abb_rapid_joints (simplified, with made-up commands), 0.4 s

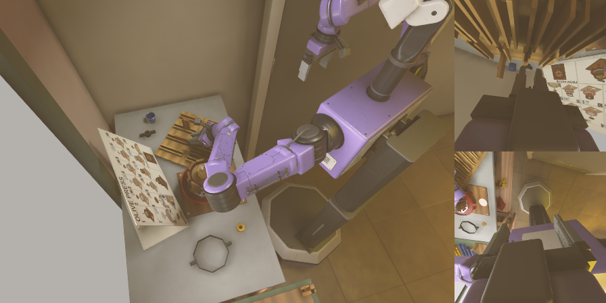R joints 156 14 78 106 5 -100 111, 259 40 432, 0 0 -100, 0 -100 0, 94. L joints 67 87 84 128 -139 -79 -62, 473 416 94, 61 39 -68, -51 86 4, 20. Torso joints 798. Base. Camera -128 718 1085, 40 -33 -86, -61 -79 2
T_ROB_R: MoveAbsJ [156.3,14.1,78.0,106.4,4.5,-99.9,111.3], v10, fine, tool0;
T_ROB_R: g_MoveTo 94.0;
T_ROB_L: MoveAbsJ [66.8,86.5,83.5,128.0,-139.0,-79.0,-61.5], v10, fine, tool0;
T_ROB_L: g_MoveTo 19.9;
Set_torso [798.2];
Set_base [0.0,0.0,0.0];

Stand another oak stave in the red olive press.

T_ROB_L: MoveAbsJ [62.4,82.6,79.1,128.0,-156.5,-85.4,-47.4], v50, fine, tool0;
Set_base [0.1,0.0,0.0];
